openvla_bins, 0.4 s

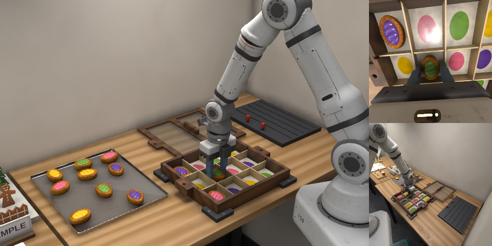R 100 157 1521, -2 89 46, 79 -27 55, 44. Base. Camera 869, 1 -89 -46

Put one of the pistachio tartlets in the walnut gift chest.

128 135 132 128 128 128 95 128 128 128
